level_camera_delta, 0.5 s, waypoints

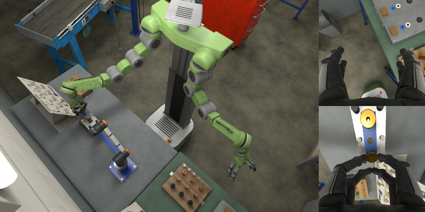R -505 1318 741, 0 100 0, -73 0 -68, 21, tips 18 -18 146, 18 19 146, -18 6 142, -18 -6 142. L 523 1244 299, 23 87 -44, -92 5 -38, 126, tips 18 74 147, 18 -74 147, -18 -74 147, -18 74 147. Base. Camera 1505, 3 86 51, 100 -4 0

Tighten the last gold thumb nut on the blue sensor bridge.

R513500504500592500485t500513495i500482492m500494497r500507496 L500500499i500500500m500500500 B500500500
